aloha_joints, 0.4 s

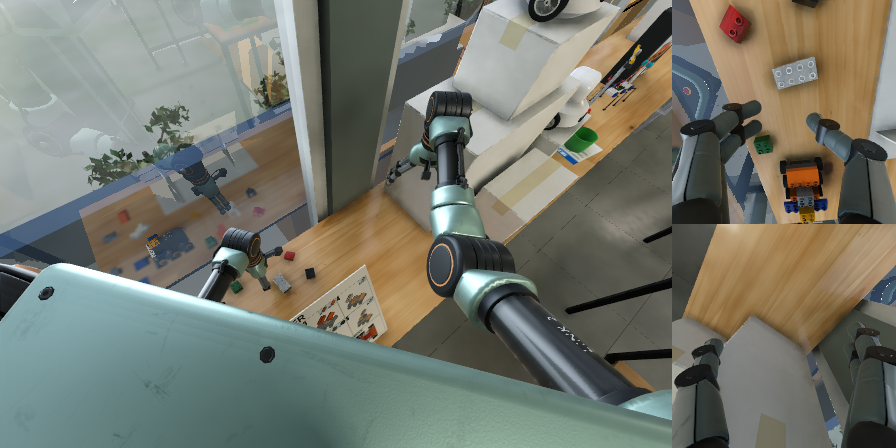R joints 43 -17 58 -12 -102 -81, 615 -90 333, 0 0 -100, 0 100 0, 126, tips 0 -75 146, 12 74 147, -12 74 147. L joints -14 11 94 11 -80 39, 333 302 101, 0 0 -100, -79 -61 0, 47, tips 0 33 145, 12 -31 147, -12 -31 146. Torso joints 924. Base. Camera 118 18 928, 47 11 -87, 24 -97 0
[-0.240, 0.194, 1.635, 0.193, -1.388, 0.674, 0.37, 0.000, 0.033, 0.145, 0.012, -0.031, 0.147, -0.012, -0.031, 0.146, 0.759, -0.289, 1.009, -0.213, -1.784, -1.414, 1.00, 0.000, -0.075, 0.146, 0.012, 0.074, 0.147, -0.012, 0.074, 0.147, 0.924, 0.000, 0.000, 0.000]

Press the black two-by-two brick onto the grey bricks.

[-0.038, -0.081, 1.365, -0.081, -1.328, 0.542, 0.38, 0.000, 0.033, 0.145, 0.012, -0.032, 0.147, -0.012, -0.032, 0.146, 0.756, -0.291, 1.013, -0.216, -1.786, -1.415, 1.00, 0.000, -0.075, 0.146, 0.012, 0.074, 0.147, -0.012, 0.074, 0.147, 0.924, 0.000, 0.000, 0.000]
